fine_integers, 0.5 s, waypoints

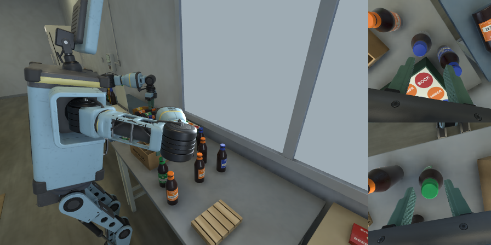R 293 -248 943, -18 0 -98, -1 100 0, 47. L 528 298 996, -5 7 -100, 76 65 1, 47. Base. Camera -25 -883 1444, 54 73 -42, 80 -60 -3
29294,-24810,94333,88,-29572,60,4652,52849,29768,99568,-12801,-27807,-656,4691,0,0,0

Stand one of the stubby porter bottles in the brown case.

29325,-24935,92243,71,-29588,61,4652,52849,29777,99581,-12799,-27808,-658,4691,-16,3,-1
